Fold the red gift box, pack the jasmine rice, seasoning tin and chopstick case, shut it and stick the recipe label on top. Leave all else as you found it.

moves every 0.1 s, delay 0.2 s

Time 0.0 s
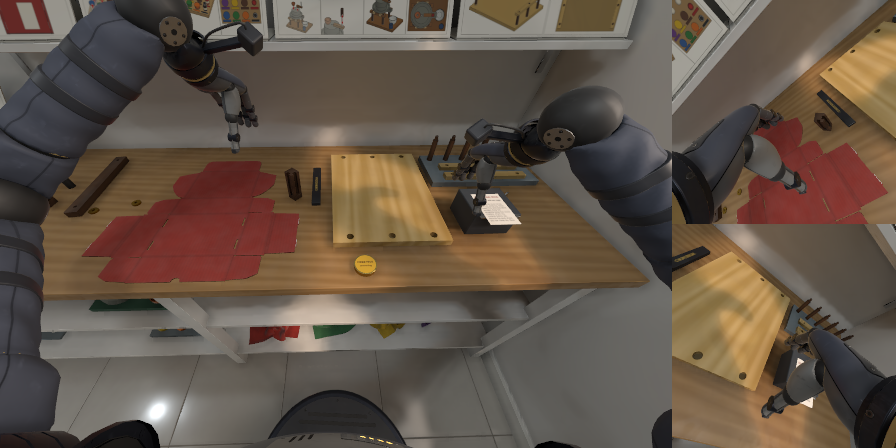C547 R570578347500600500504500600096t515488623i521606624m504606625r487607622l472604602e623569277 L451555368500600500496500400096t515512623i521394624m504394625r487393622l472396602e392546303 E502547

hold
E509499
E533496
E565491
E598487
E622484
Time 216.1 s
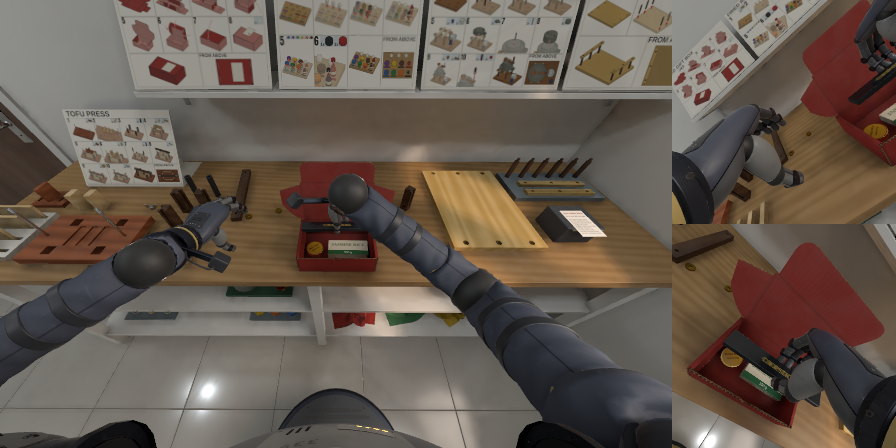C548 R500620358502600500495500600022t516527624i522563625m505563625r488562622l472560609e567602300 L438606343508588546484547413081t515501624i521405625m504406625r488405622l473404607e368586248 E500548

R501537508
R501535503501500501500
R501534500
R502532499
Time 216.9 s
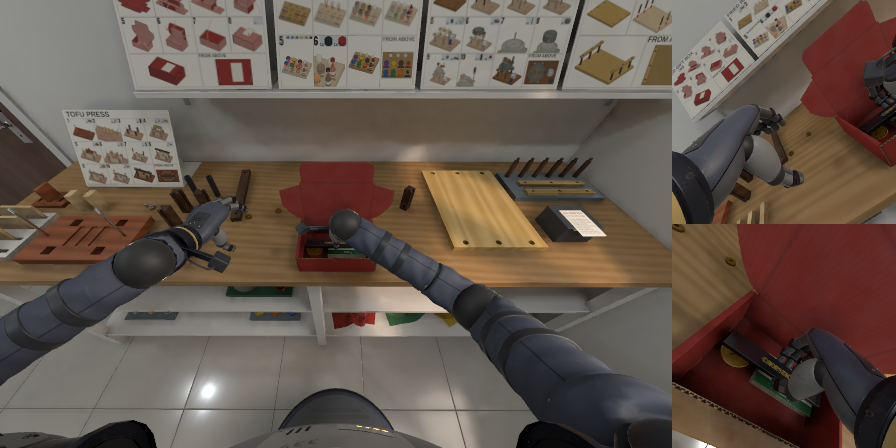C548 R500646362500600500495500600022t516527624i522563625m505563625r488562622l472560609e568610293 L438606343508588546484547413081t515501624i521405625m504406625r488405622l473404607e368586248 E500548

hold
hold
hold
hold
R500499500
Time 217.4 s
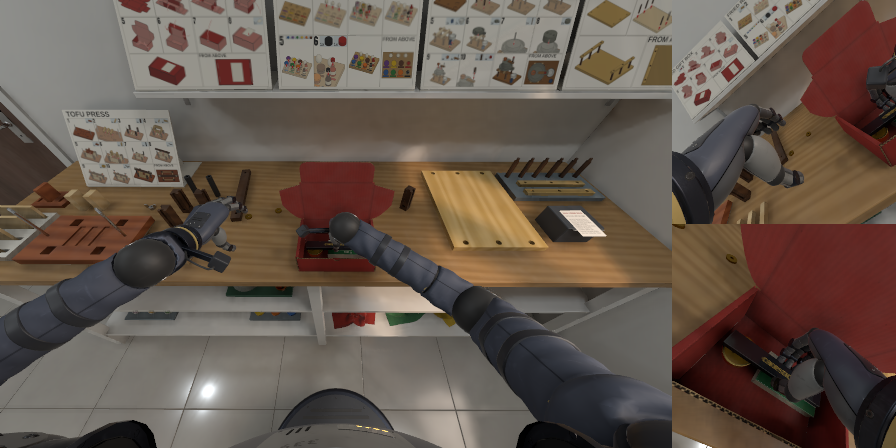C548 R500647362500600500495500600022t516527624i522563625m505563625r488562622l472560609e568610292 L438606343508588546484547413081t515501624i521405625m504406625r488405622l473404607e368586248 E500548

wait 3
Rt500517495i499491497m500495498r500498499 Lt500507500i500493500m500492500r500492500l499494497
R500501499t501500500i500499500m500499500r500499500 Lt500511499i500489499m500488500r500491500l499491496
Rt500499500i500501500m500501500r500502500l500502500 Lr500492500
R500501500t500498500i500503500m500503500r500503500l500503500 Lr500494500
Rt499498500i500504500m500504500r500505500l500505500
R500498500t499494500i500508500m500509500r500510500l499512500
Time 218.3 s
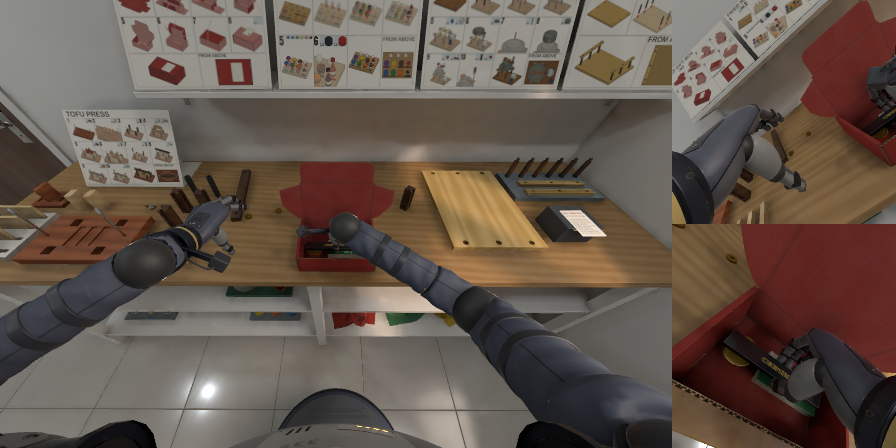C548 R500647362500600500495500600026t517524625i522565625m504564625r488563622l472561609e568610292 L438606343508588546484547413096t515512623i521395624m504394625r488396622l472396602e368586248 E500548

R500487500t499487500i500515500m500516500r500512500l499518501
R500476500t499487500i500515500m500516500r500516500l499519500
R500471500i499510500r500512500l501513500e501489510
R500470500t500497500
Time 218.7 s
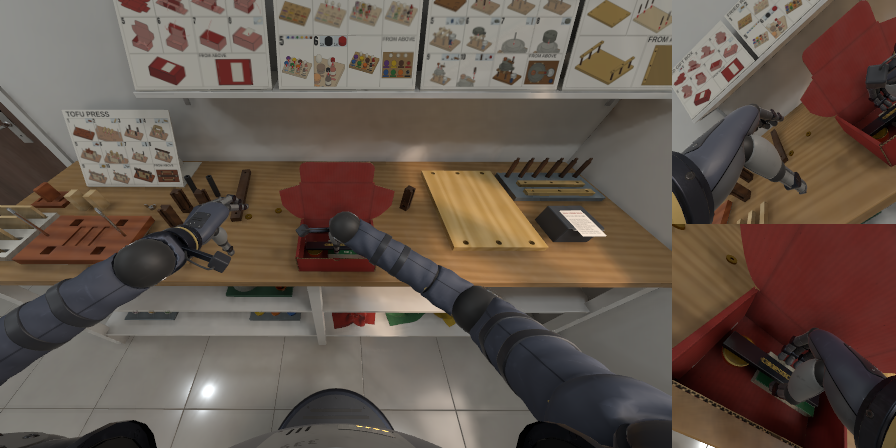C548 R500644362500600501495499600048t516514625i522577626m504577626r487575622l471577610e568609293 L438606343508588546484547413096t515512623i521394624m504394625r488393622l472396602e368586248 E500548

R501470500
R504471499 L501500501
R524475497502500500500 L509502504499498500500
R547479495505500500500 L517503508499495500500
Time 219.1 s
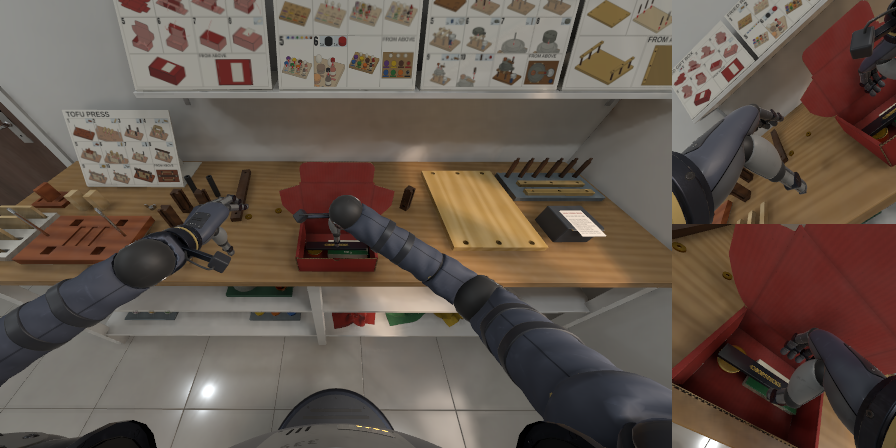C548 R500631362500600501495499600060t515509625i521584626m504584625r487585622l472587610e569604297 L438606343508588546484547413096t515512623i521394624m504394625r488393622l472396602e368586248 E500548

R560482494505499501500e555496482 L523504510499494500500
R562482495506500505500e557494476 L524504510499495501500
R558486503507503516500 L522504509498495501500
R552490511508506528500 L520503509498495500500
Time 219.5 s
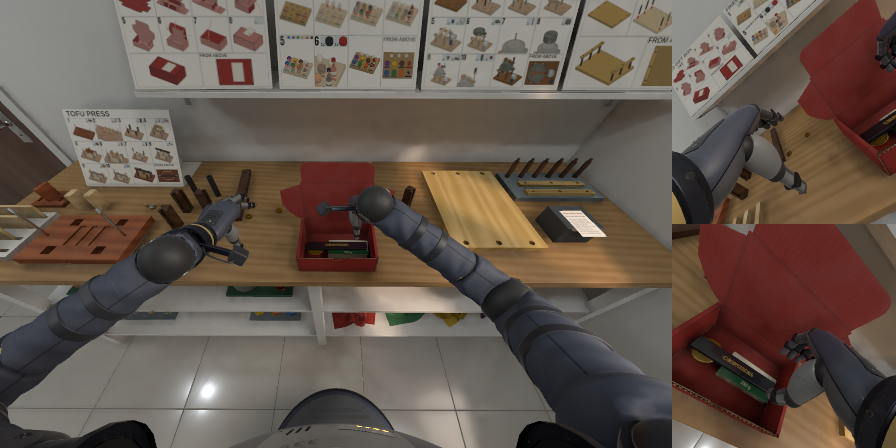C548 R520622360499600508495492600060t515509625i521584626m504584625r487585622l472586610e589603290 L445607346506589545490546412096t515512623i521394624m504394625r488393622l472396602e378599257 E500548

R546495517508507535500 L520503509499495500500
R540498519508508538500 L522504509499495500500
R537502520508508540500 L522505509499494500500
R535504520508508539500 L520504509499494500500
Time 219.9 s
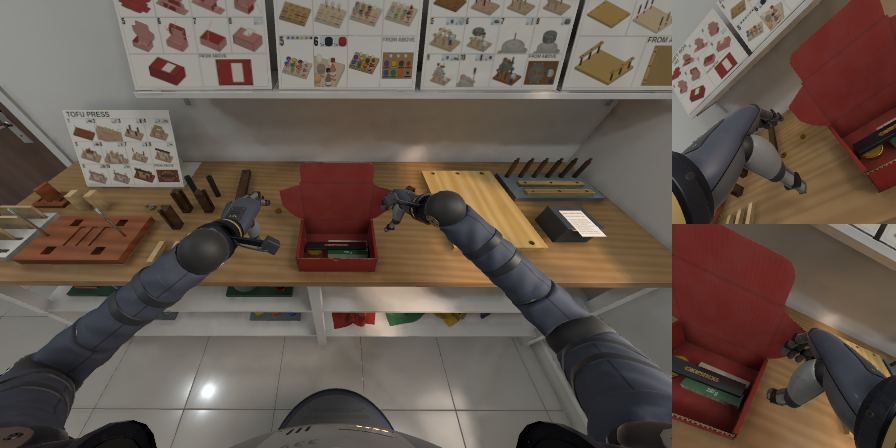C548 R540618366460589521509481598060t515509625i521584626m504584625r487585622l472586610e607606270 L454609350502590543496543410096t515512623i521394624m504394625r488393622l472396602e391608267 E500548

R530504518507507533500 L517503508499496500500
R523503515506506527500e507498489 L514503507499497500500
R519503512505506524500e511490497 L512503506499497500500
R514503508503504516500e509491500 L508502503
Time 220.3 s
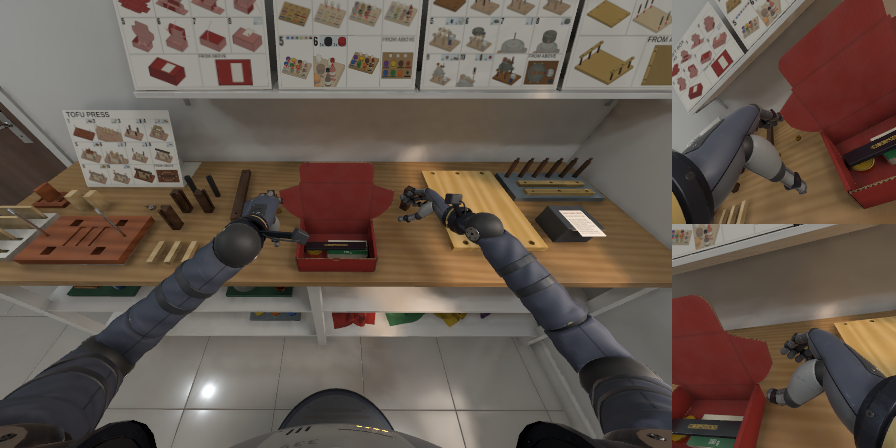C548 R552617374424554535529481594060t515509625i521584626m504584625r487585622l472586610e611607260 L462611353499591542503542409096t515512623i521394624m504394625r488393622l472396602e401613274 E500548

R507501504501502507500e503497500 L504500501500499500500
hold
hold
hold
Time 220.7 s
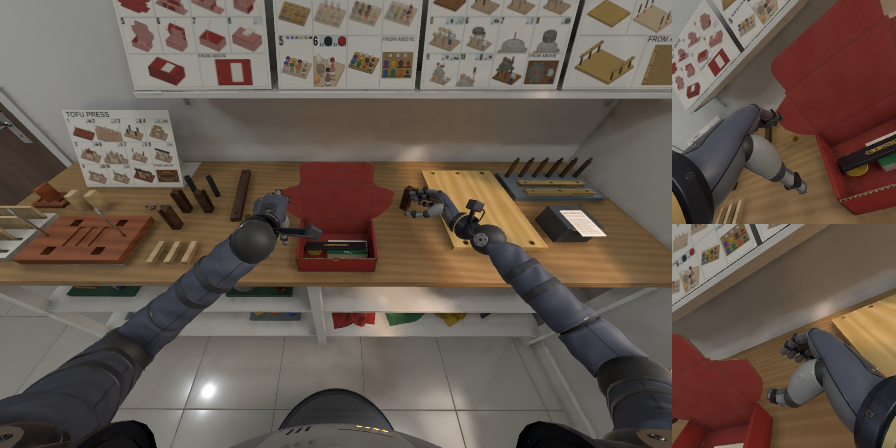C548 R557617377416537540537484591060t515509625i521584626m504584625r487585622l472586610e613605260 L465611355498591541505541409096t515512623i521394624m504394625r488393622l472396602e404614276 E500548

hold
L523502504513504500500e506506495
L546504508526509499500e515515489
L557506507531511499500e521520486
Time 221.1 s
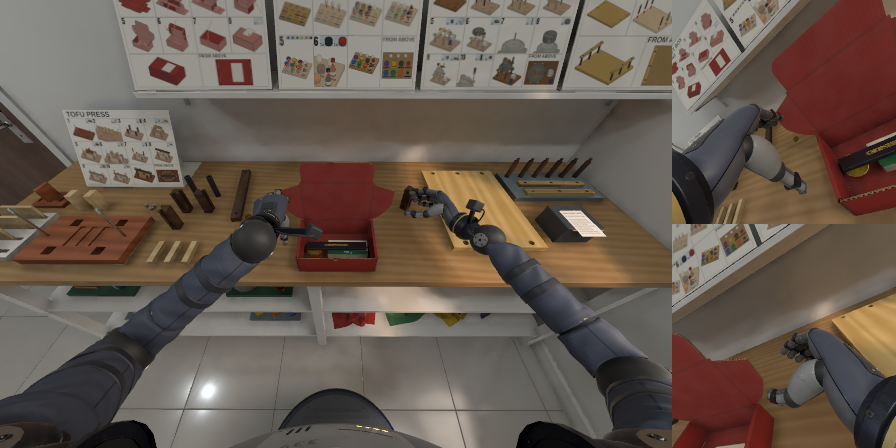C548 R557618377417537540537484592060t515509625i521584626m504584625r487585622l472586610e613605260 L466611355498590543505543410096t515512623i521394624m504394625r488393622l472396602e406615275 E500548

L555508506530511499500e524519486
L548514508524509499500e525515490
R500501501 L539522511517507499500e525512495
R499502509 L529528515509504499500e523508500
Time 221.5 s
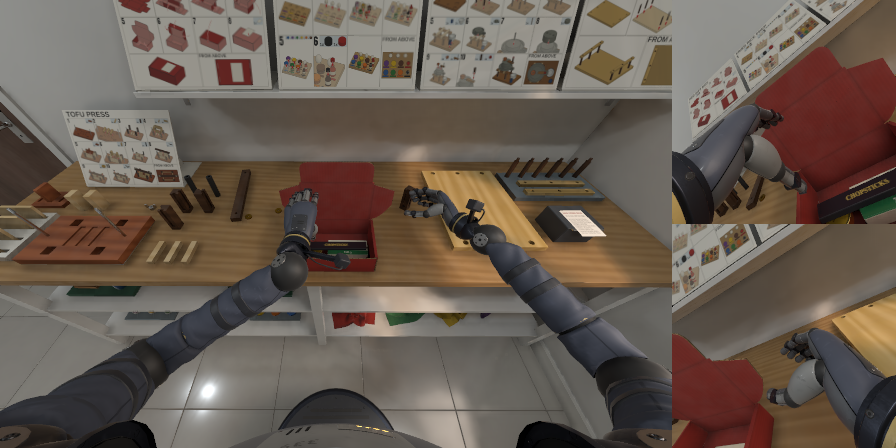C548 R557617377416537540537484592060t515509625i521584626m504584625r487585622l472586610e613605260 L489613360508564576494577436096t515512623i521394624m504394625r488393622l472396602e415622270 E500548

R498504517 L521531517e521505504
R497504521 L513530516e516502504
R497505521 L506528513
R498505520 L502521507
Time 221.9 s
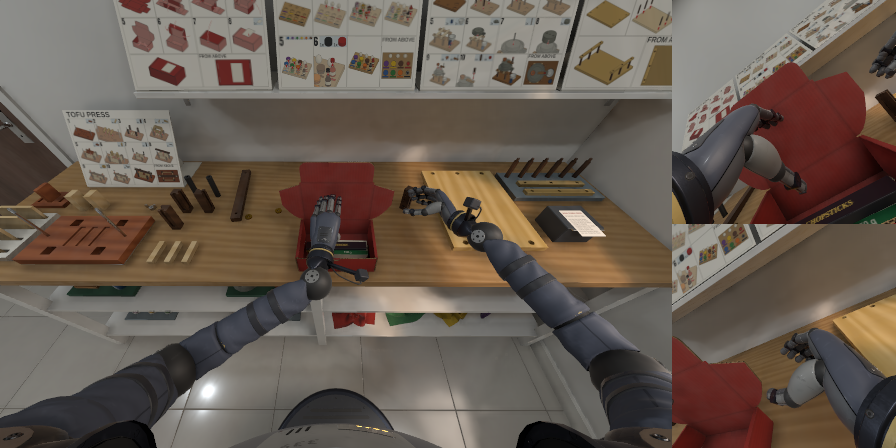C548 R556619382416537540537484592060t515509625i521584626m504584625r487585622l472586610e611605265 L501625367512555583492583445096t515512623i521394624m504394625r488393622l472396602e425625271 E500548

R498505519 L500516502
R498504520 L500515500
R498505520 L500514500500500500500
R499504513500500500500 L500512501
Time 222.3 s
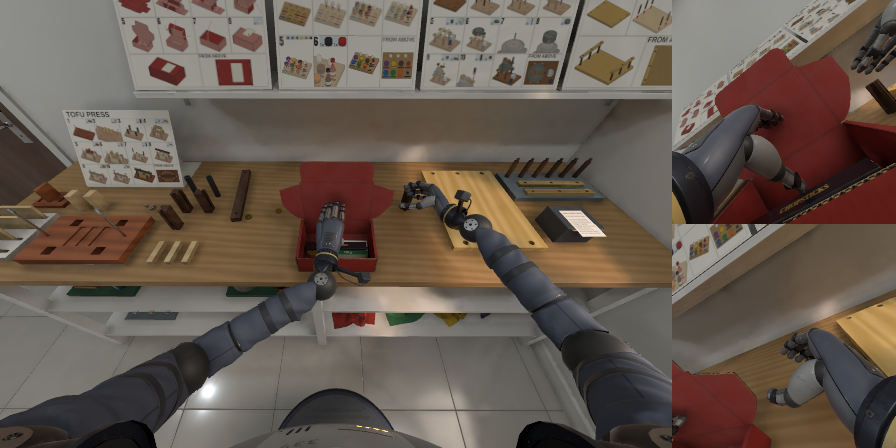C548 R555621391416537540537484592060t515509625i521584626m504584625r487585622l472586610e604607273 L502633370512555583492584446096t515511623i521394624m504394625r488393622l472396602e427625271 E500548

Lt501507498
Lt501511497
L499508503t502514496
Lt502516495
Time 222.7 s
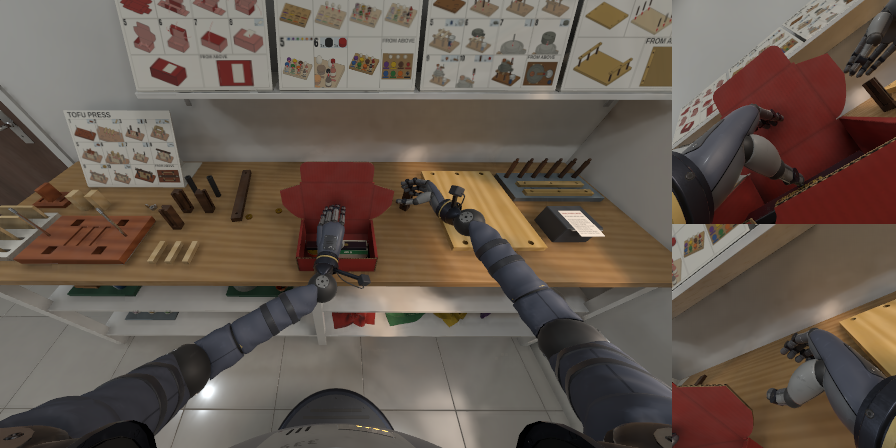C548 R555622395416537540537484592060t515509625i521584626m504584625r487585622l472586610e601608276 L502635369512555582492583445094t514503625i521394624m504394625r488393622l472396602e428626271 E500548

Lt502518494
R500502503 Lt502519494
R500503504 Lt502520493
Lt502521492
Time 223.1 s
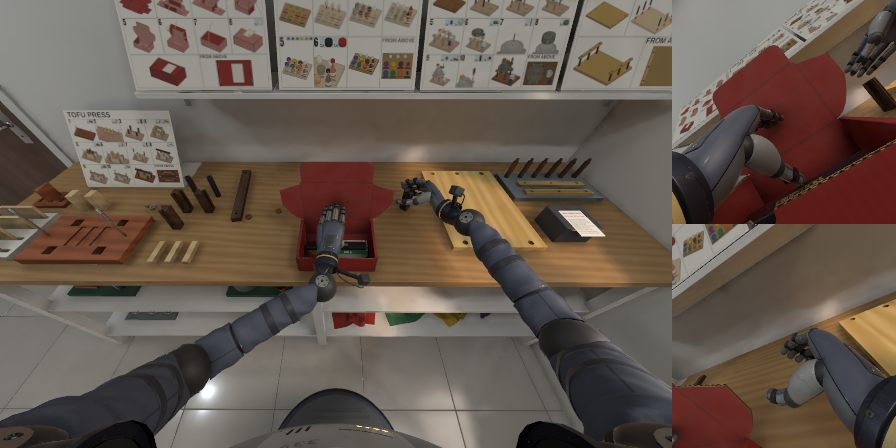C548 R555622395416537540537484592060t515509625i521584626m504584625r487585622l472586610e601608276 L502635370512555583492584446095t515504625i521394624m504394625r488393622l472396602e428626271 E500548

Lt502522492
Lt502523491
Lt503524490
R491501501 Lt503525490m500499500
R473501501e501495506 Lt503526489
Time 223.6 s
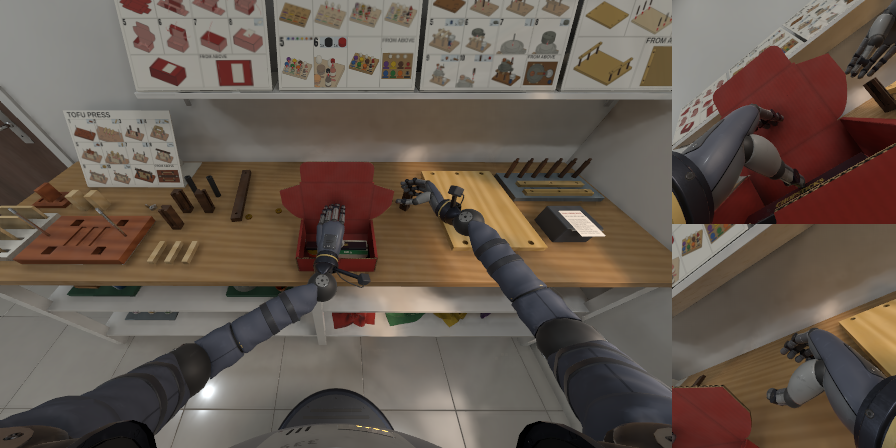C548 R555622396416537540537484592060t515509625i521584626m504584625r487585622l472586610e600608276 L502634370512555583492584446096t515506625i521394624m504394625r488393622l472396602e428625271 E500548

R465501496e502496504 Lt503527488
R474501484e503504491 Lt503527488
R484502474e500516477 Lt503528487
R488501469t500499500e496522471 Lm500498500
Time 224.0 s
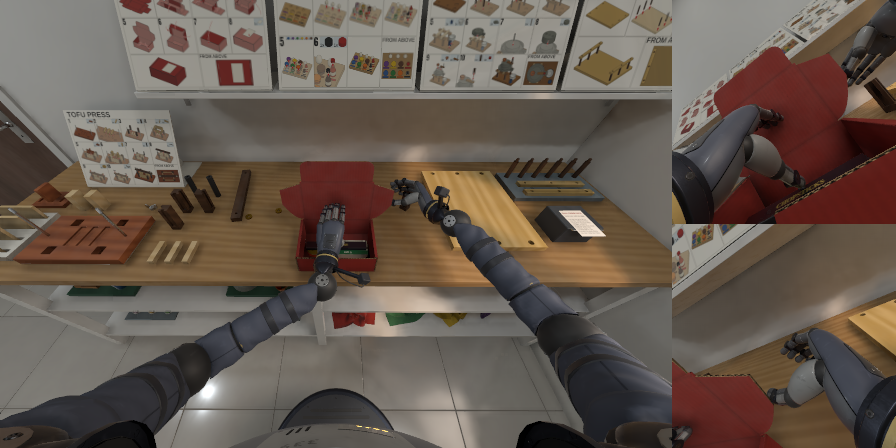C548 R543622392416537540537484592059t515510625i521584626m504584625r487585622l472586610e601608276 L502634370512554583492584446096t515508624i521394624m504395626r488393622l472396602e428625271 E500548

R485501471e490524472 Lt503528487r500500499
R479501477t500497500e482523478 Lm500497500
R472501486500499500500t500494500e475521487 Lt503529486m500496499
R467501497t501492500e470517499
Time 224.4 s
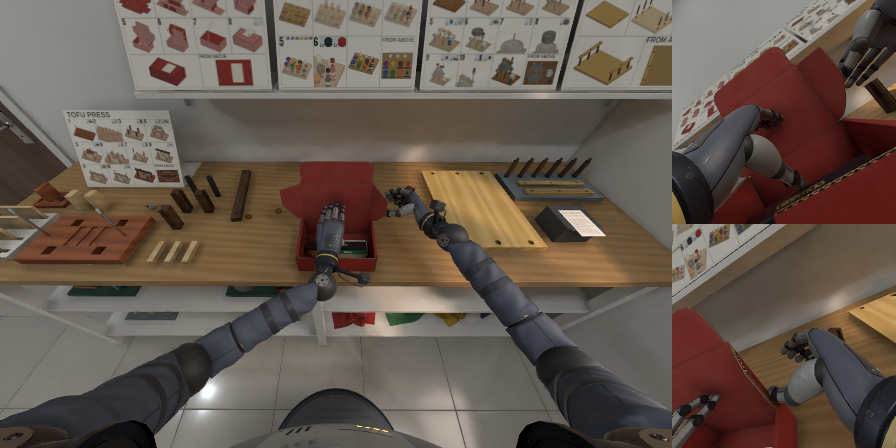C548 R537622380416537540537484591055t514515625i521584626m504584625r487585622l472586610e596617264 L502634370512554583493584447096t515508624i521394624m504395626r488393621l472396602e427625271 E500548

R472501505t501492499
R484501505
Lt503529486
Lt503529486m499498500
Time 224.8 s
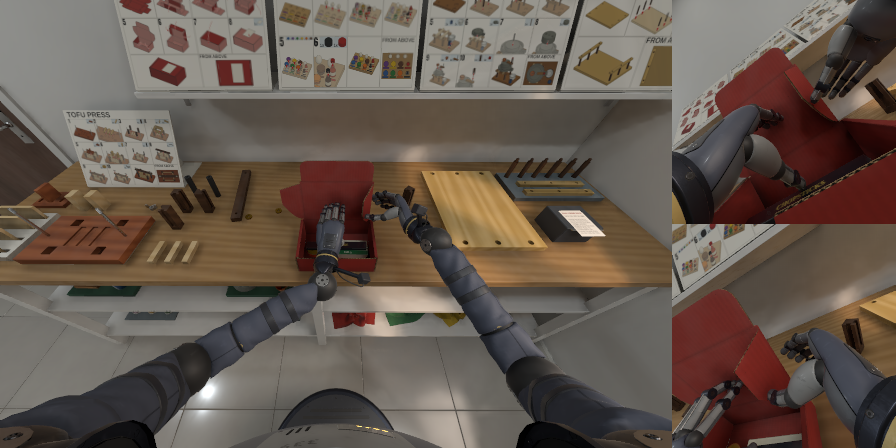C548 R527622379416537540536484592062t514507624i521584626m504584625r487585622l472586610e587622265 L502634370512554583493584446096t515509624i521394624m504393625r488393621l472396602e428625271 E500548

Rt502500501
Rt502501501
Rt502502501 Lt503528487m500499500
Lt502528487
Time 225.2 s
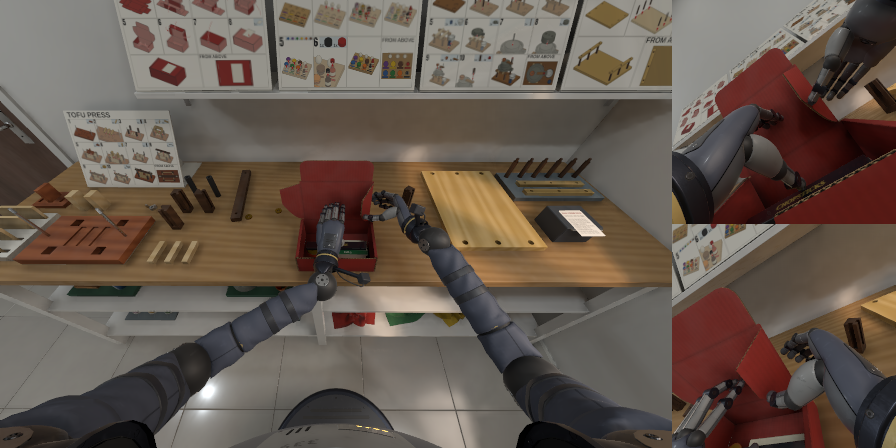C548 R526622379416537540536484592063t515506624i521584626m504584625r487585622l472586610e587622265 L502634370512554583492584446096t515509624i521394624m504392625r488393621l472396602e428625272 E500548

Rt501502500 Lt503528487m500501500
Rt501502500
Rt501503500 Lm500502500
Lt503527487
Rt501504500
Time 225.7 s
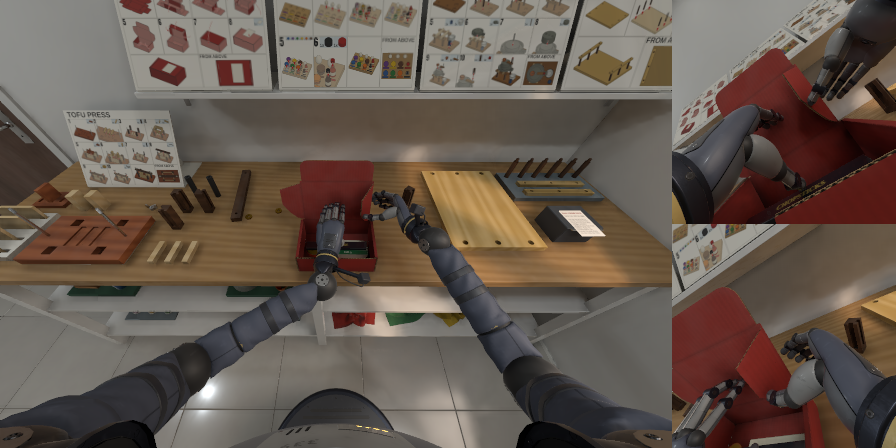C548 R526622379416537540536484592062t515507624i521584626m504584625r487585622l472586610e587622265 L502634370512554583492584446096t515509624i521394624m504393625r488393621l472396602e428625272 E500548

hold
R498501503t500507500i500494500m500493500r500494500l500495499 Lt503527487
R495501504499499500500t500512500i500489500m500488500r500488500l500490499
R492501505498498500500t500512500i500488500m500488500r500488500l500490499
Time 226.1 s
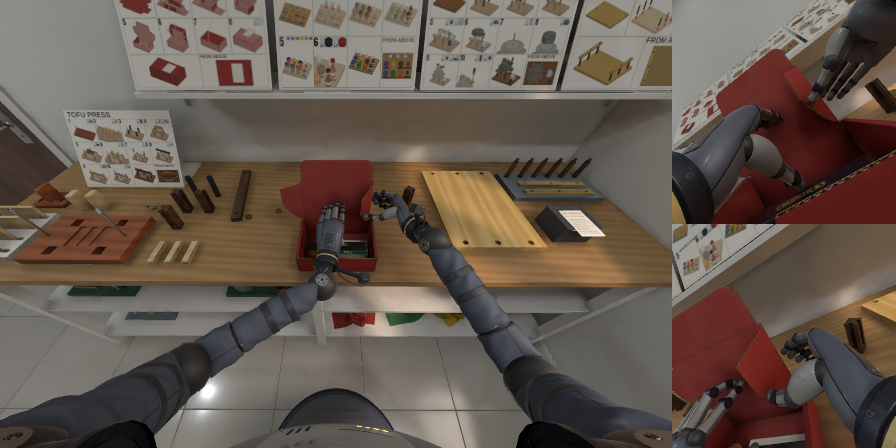C548 R526622379416537540536484592058t515509624i521583626m504583625r488583622l472585610e587622265 L502634370512554583493584446096t515509624i521394624m504394625r488393621l472396602e428625272 E500548

R491500506498497500500t500511500i500487500m500488500r500487500l500488500 Lt503526487
R492500505499497501500t500511500i500487500m500488500r500488500l500487500
R494500504499496501500t501511500i500494500m500495500r500494500l500494500 Lt503525488
R496501503498496501500t502503500m500498500r500495499l500494500
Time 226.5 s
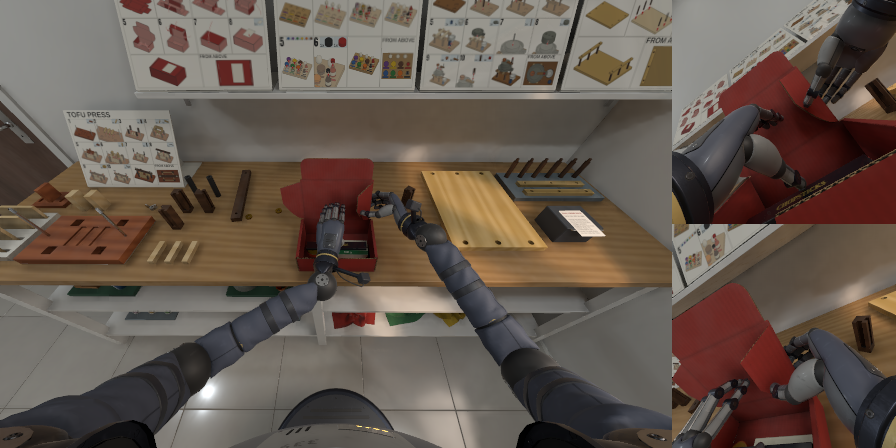C548 R523622381414538535532486594031t513520625i521567626m504566626r487567622l472569609e587621268 L502634370512554583493584446096t516509624i521394624m504394625r488393621l472396602e428625271 E500548

R497500502498496500500t502506498i500495498m500499499r500495500l500495500
R497500502498495500500r500496500 Lt503524489
R496500502498495501500t502509498i500492498m500496499r500495500l500495500 Lt503523489
R496500502498496501500t502509498r500497499
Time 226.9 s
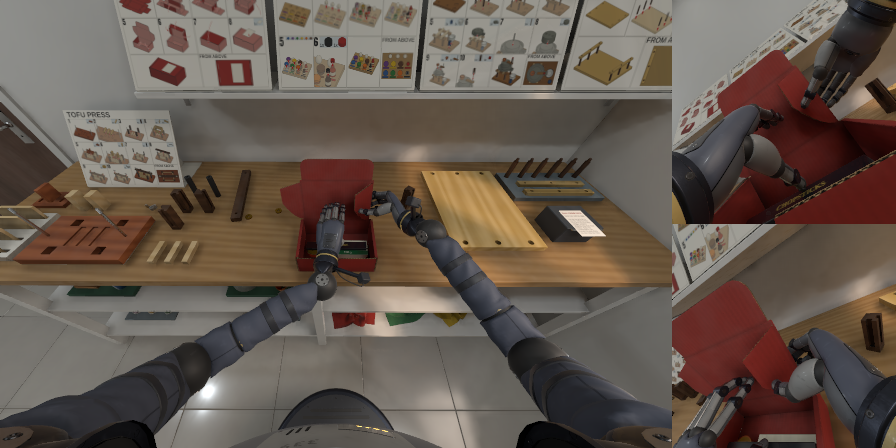C548 R521622381412538528526489596023t514525624i521563625m504563625r487561622l472562609e591617272 L502634370512554583492584446096t515508624i521394624m504394625r488393621l472396602e428625272 E500548

R496501502497496500500t502509498m500497499r500497499 Lt503523489
R496501502497495500500t501508499m500498500r500497499l501499500 Lt504523490
R495501502498495501500t501507499i500495499l501498500 Lt504522490
R495501501498495501500t501508499i500494499m500498500e505491509 Lt504522491
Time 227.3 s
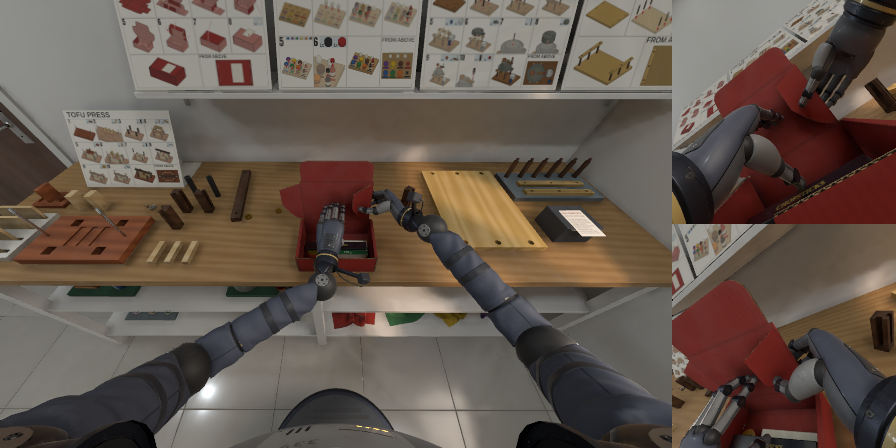C548 R520621381410538521519492598014t514530623i521559624m504560624r487558621l472559609e594613276 L502634370512554583492584446096t515508624i521394624m504394625r488393621l472396602e427625271 E500548

R495501501498495500500t502508498i500492498m500497499r501497499l501498499e504492508 Lt504521491
R496500501498496500500t502508498i499491498m500496499r501497499l501497499e501495506 Lm501500501
Rt502508497i499491497m500496499r501497499e499498503
R497501500t502508498i499492498r500497499l500499500
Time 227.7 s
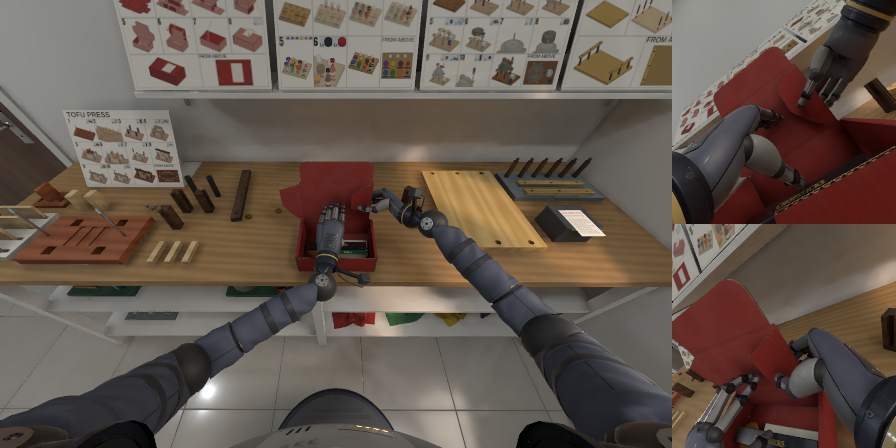C548 R519621381409538514513494599006t514536622i521556625m504557624r488556621l473557609e595609279 L502634370512554583492584446096t515507624i521394624m504394625r488393621l472396602e427625271 E500548

Rt501506499i500493498r500499500 Lt504520491
Rt501501500i500496499m500499500
R497501500t501499500i500497499 Lt504520492
Rt501497501i500498500m500500501 Lt505519492
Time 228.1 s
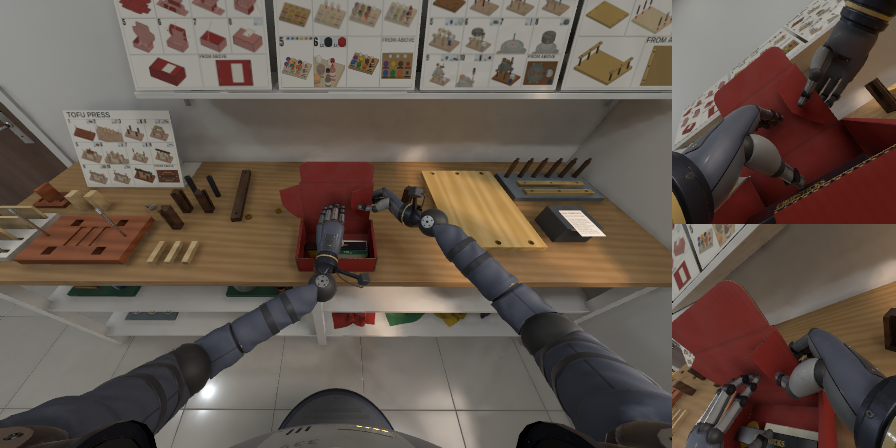C548 R519621381408538514513495599005t514536622i521556625m504556624r488556621l472557609e595609279 L502634370512554584492584447096t516507625i521394624m504394625r488393621l472396602e427625271 E500548

R500501501t501497501
Lt505518493
Rt500502500i500496499m500497499
Lt504517493
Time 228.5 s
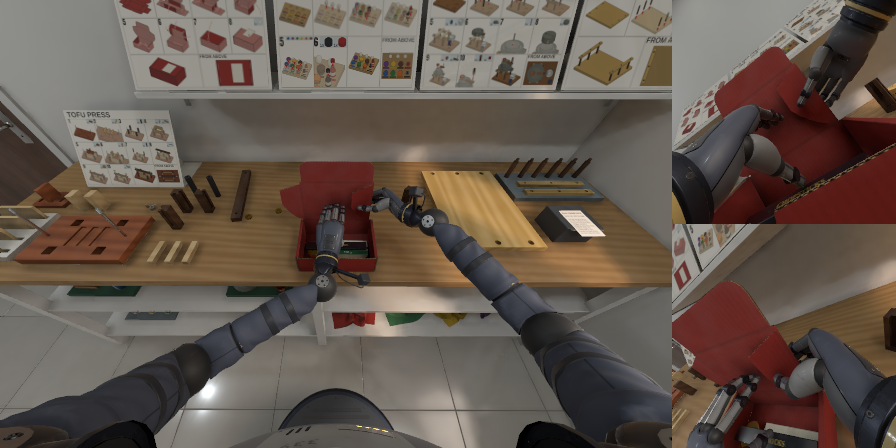C548 R519621381408538514513495599010t514532624i521557626m504557625r488556621l472557609e596609279 L502634370512554583492584447096t516506625i521394624m505393626r488393621l472396602e428625271 E500548

R500501501 Lm499500500
Ri500496499
hold
R500501501 Lm499501500
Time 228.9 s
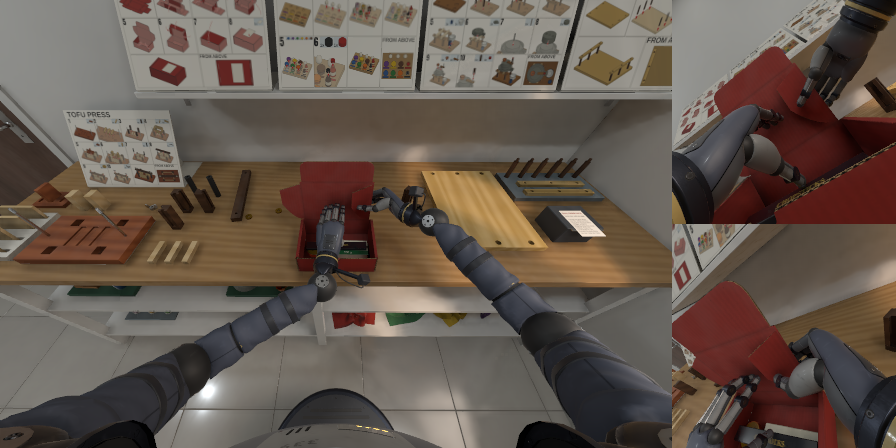C548 R519621381408538514513495599008t514533624i521556626m504556625r488556621l472557609e596609279 L502634370512554583492584447096t516505625i521394624m504393625r488393621l472396602e427625271 E500548

Rt500502500i500497499l500501500
Rt500501500i500499500m500499500r500499500l500501500 Lt505517494
Rt500499500i500501500m500501500r500501500
Rt500498500i500502500m500502500r500502500l500502500
Rt500497500i500503500m500504500r500504500l500503500
Rt500496500i500504500m500504500r500505500l500504500
Rt501488500i500514499m500513500r500510500l500512500 L500509501500500500500
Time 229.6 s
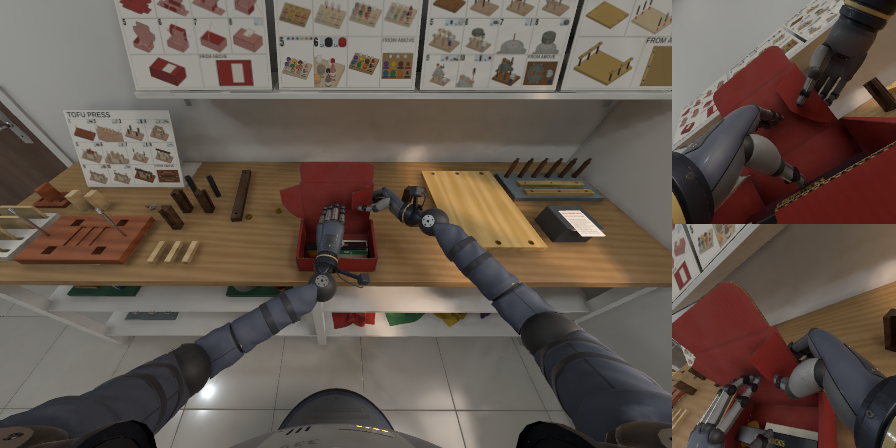C548 R519621381408538514513495599012t514531624i521558626m504558625r488557621l472558609e596609279 L502634370512555583492584446096t516505625i521394624m504394625r488393621l472396602e427625271 E500548

Rt502478499i500521499m500519500r500514500l500519501
Rt502473498i500521499m500517500r500518501l498520501
Rt502477498m500514500l501515500
Rt502485498r500511500l501508499
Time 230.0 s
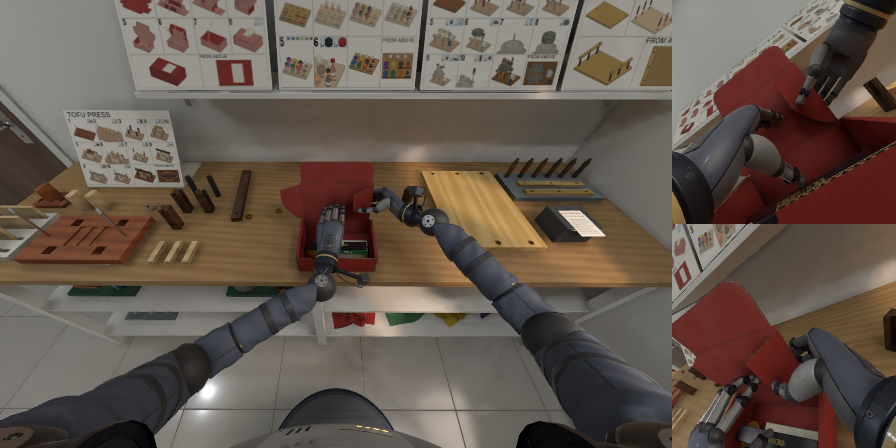C548 R519621381408538514513495599047t515513624i521575625m504574625r488571622l472575610e596609279 L502634370512555583492584446096t516505625i521394624m503394625r488393621l472396602e427625271 E500548

Rt501494499
Rt501500500 Lt504517494
Rt500504501
Rt500507502
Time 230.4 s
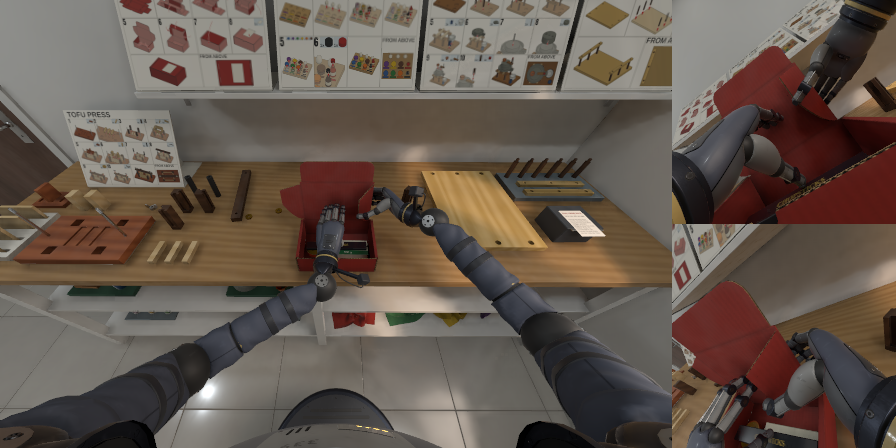C548 R519621381408538514513495599075t516494622i521584625m504584625r488584622l472586609e596609279 L502634370512555583492584446096t516505625i521394624m503394625r488393621l472396602e427625271 E500548

Rt499508501
Rt499508501
Rt498507500
Rt498507500
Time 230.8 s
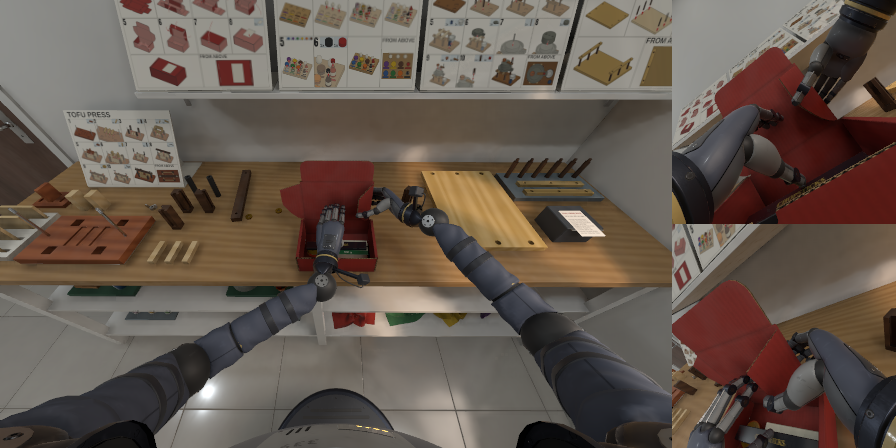C548 R519621381408538514513495599069t517501624i521584625m504584625r488585622l472587609e596609279 L502634370512555583492584446096t516505625i521394624m503394625r488393621l472396602e427625271 E500548

Rt499506500
Rt499505500
R502501502500501500500 Lt504518493
R505500503501503500500
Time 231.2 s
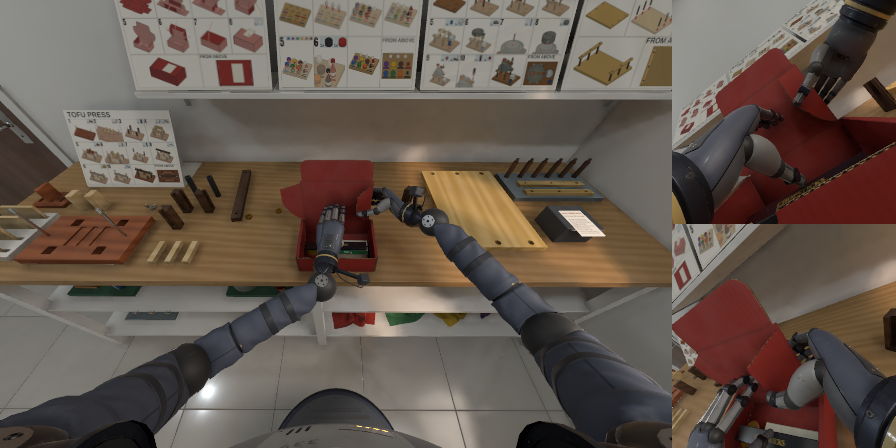C548 R519621381408538514513495599063t515506624i521584625m504584625r488585622l472587609e596609279 L502634370512555583492584446096t516505625i521394624m503394625r488393621l472396602e427625271 E500548

R507499504502504500500 Lt503518493
R509498504502504500500t500502501
R515498500502506500500
R521497497503509499500t501501501
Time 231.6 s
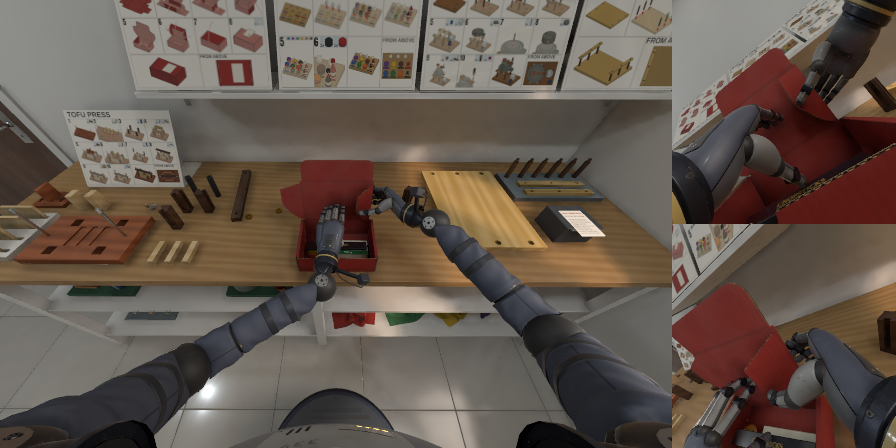C548 R521620382409538518517493598061t514508624i521584625m504584625r488585622l472587609e597610278 L502634370512555583492584446096t516506625i521394624m503394625r488393621l472396602e427625271 E500548

R527496495504511499500
R530497494505512499500t501499500
R528501487504509499500t500498500
R522503481502505499500t500499500
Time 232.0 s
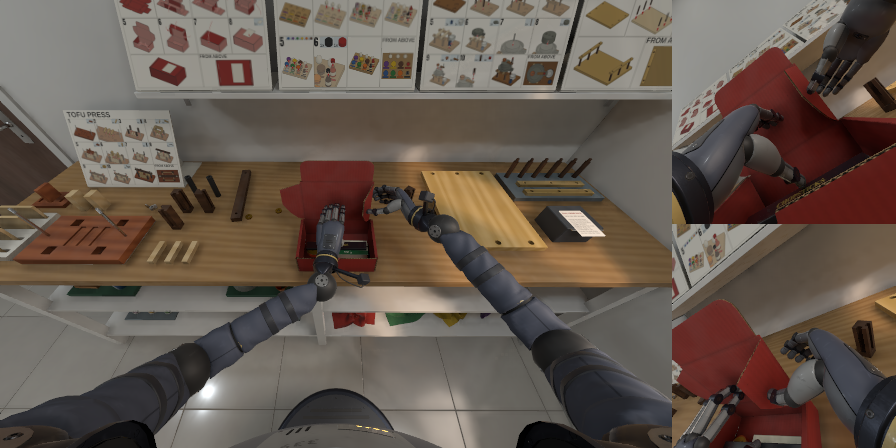C548 R531618380413538533530487595060t515509625i521584625m504584625r488585622l472587609e599614268 L502634370512555583492584446096t516506625i521394624m503394625r488393621l472396602e427625271 E500548

R513503486t500501500
R504502495
R501501501500500500500
hold
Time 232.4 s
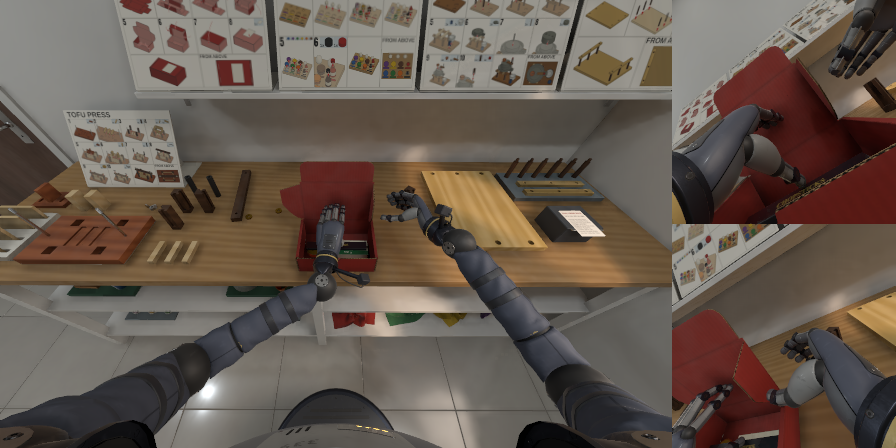C548 R539619374416538540536484592061t515508625i521584625m504584625r488585622l472587609e601616260 L502634370512554583492584446096t516506625i521394624m503394625r488393621l472396602e427625272 E500548

R499501501500500498500t500497500i500504501m500504500r500504500l500504500 L499508500
R498498495498498486500t500488500i500512501m500512500r500512500l500510497 L499498497499500500500
R497495488496495473500t500480499i500518500m500519500r500520500l500515494 L497485493497500501500
R496491483496494466500t500483498m500517500r500514500l500512494 L491473489495498501500
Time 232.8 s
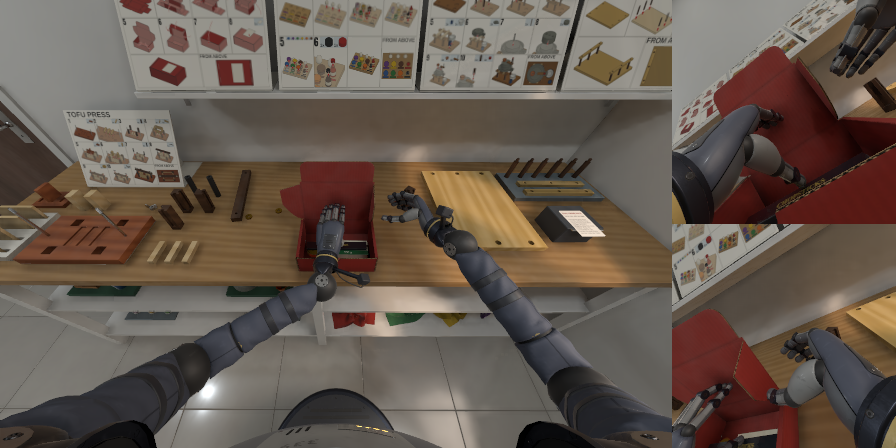C548 R539619374418541539535483592065t515507625i521587626m504587625r488587622l472590609e601616259 L502634370512555583492584446096t517506625i521394624m503394625r488393621l472396602e427625271 E500548

R494492481496494464500i500508498r500509499l500508496 L485467485493497500500t498499500e486497499
R493494481496495463500 L478471482488495501500t496492504e483495500
R492496482496495463500 L470476482484494502500t497491504e482493502
R491497481497495463500r500501500 L463482486479495502500e478489506
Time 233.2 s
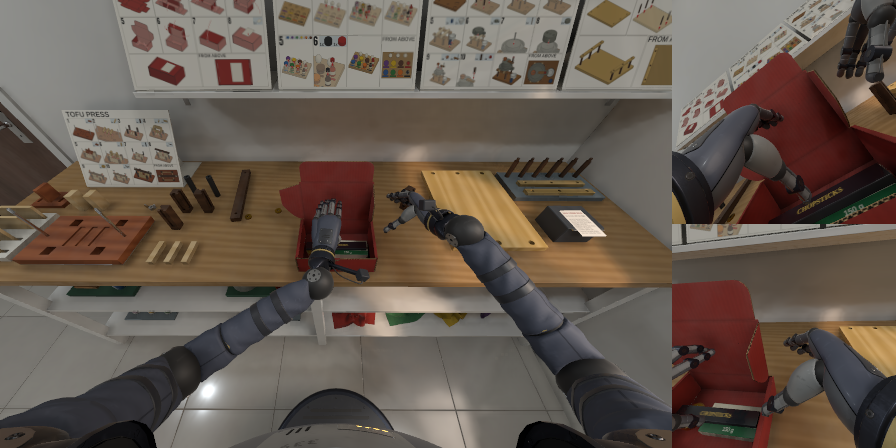C548 R538617366445578530517475595096t515488623i521603625m504606626r488605622l472603603e605610266 L497623364509563577493578438096t518520619i521394624m503394625r488393621l472396602e421624270 E500548

R488498478500496465500 L456487492475497502500e475484513
R480496472511500474500 L451493499471499503500t499499500e471477518
R471494467523503485500e487516493 L449499504468501502500e470472520
R464494469531503495500e485522483 L448500509472502492500
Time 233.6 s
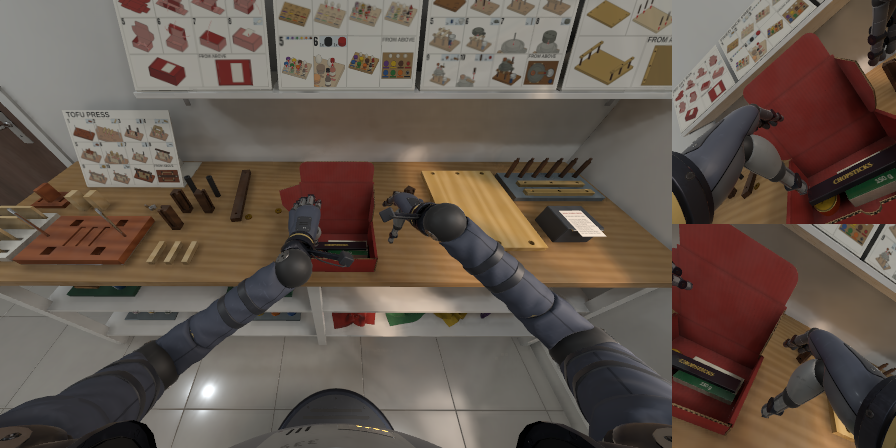C548 R535616357491595529498471596096t515488623i521601626m504606626r488607622l472605602e601608275 L480617358503585553496553415096t516513623i521394624m503394625r488393621l472396602e410618274 E500548

R459495477533501500500e479527479 L448499515479500480500
R454497492529496502500e475524486 L454499520490498470500
R452502509523492502500e475515498 L463499523500496464500m501500500
R462511527517492502500e480507507 L469501524505493462500
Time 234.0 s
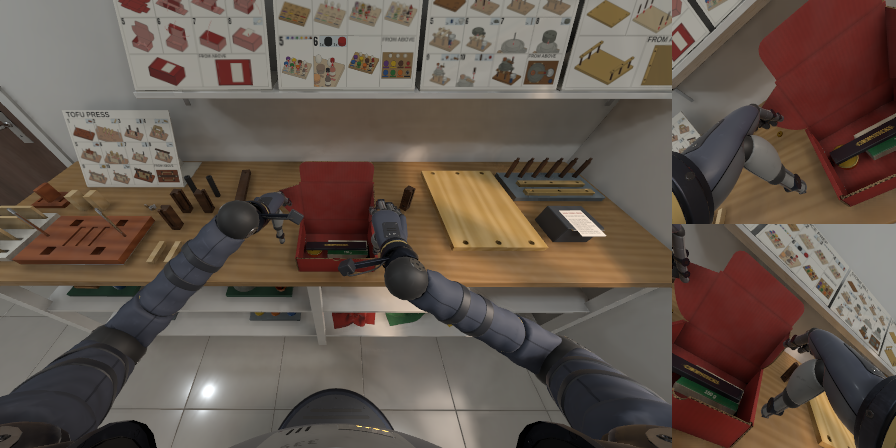C548 R520613347499574567498433574096t515488623i521601626m504606626r488607622l472605602e592618268 L458617362520596520500520402096t515512623i521394624m503394625r488393621l472396602e396610273 E500548

R477520539512493502500e484502511 L471502524506492462500
R488528539507496501500e486502510 L473505526507493462500
R492532532503498501500e485503507 L475507529507493463500
R494533523501499501500e487503504 L483509536505493471500e520510510
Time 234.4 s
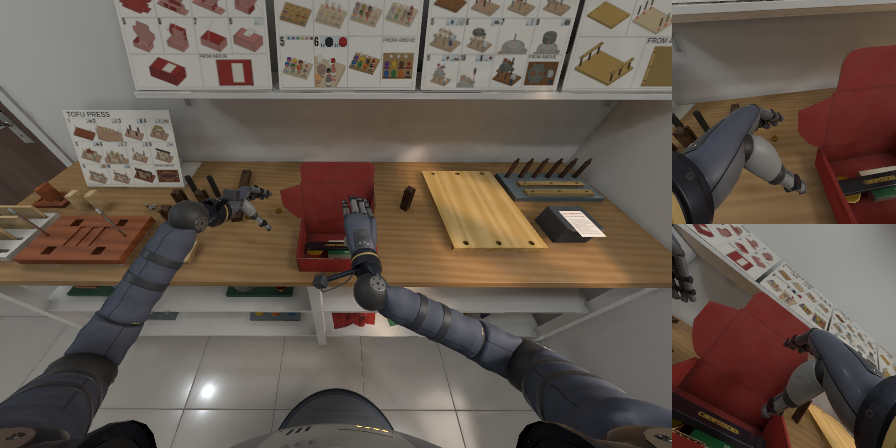C548 R506617360491556582493417556096t515488623i521601626m504606626r488607622l472605602e585619272 L447617373566570529520520404096t515512623i521394624m504394625r488393621l472396602e394613263 E500548

R497531517 L493509544503495481500e529507528
R500526511 L505509548502498490500e531499540
R501520505 L511508548
R501517501 L510504532
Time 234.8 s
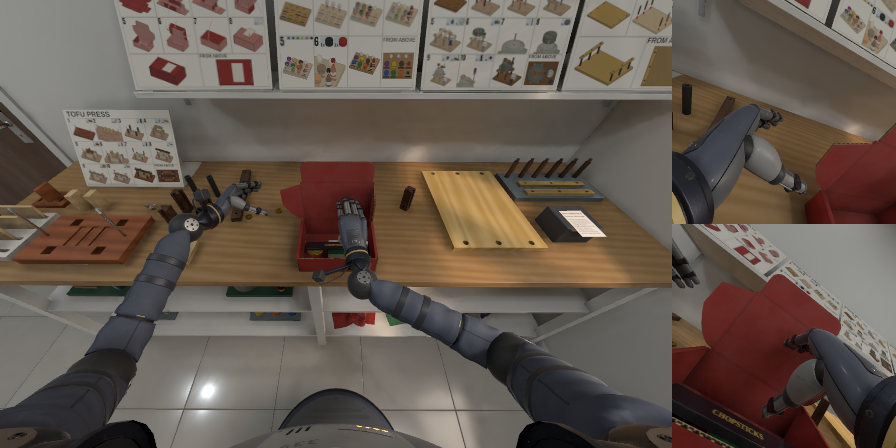C548 R504630369490555583493416554096t515488623i521601626m504606626r488607622l472605602e580621274 L441619390584539538535516408096t515512623i521394624m504394625r488393621l472396602e404615273 E500548

R500515500 L506501512
R500514500t500495499
Rt501491498
Rt501486497
